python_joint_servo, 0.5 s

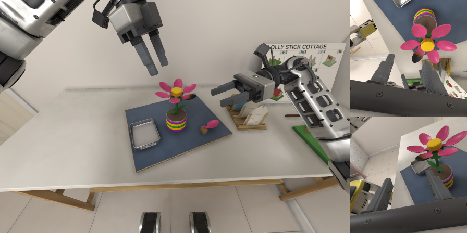R joints 40 44 -21 99 -57 87 -48, 413 -136 212, -16 94 -32, 98 11 -15, 62. L joints 98 24 -65 83 -69 103 -44, 435 42 298, -12 -35 -93, 93 -37 2, 52. Torso joints 346. Base. Head 0 45. Camera 121 0 422, 70 0 -71, 0 -100 0
right.servo_j([0.705, 0.760, -0.364, 1.725, -0.997, 1.514, -0.830])
right.gripper.move(0.062)
left.servo_j([1.718, 0.421, -1.132, 1.447, -1.198, 1.803, -0.768])
left.gripper.move(0.052)
torso.move(0.346)
base.move(0.000, 0.000, 0.000)
head.move(-0.004, 0.789)

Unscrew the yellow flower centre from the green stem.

right.servo_j([0.445, 0.596, -0.278, 1.722, -1.074, 1.185, -1.096])
left.servo_j([1.845, 0.187, -1.426, 1.232, -1.319, 1.787, -0.902])
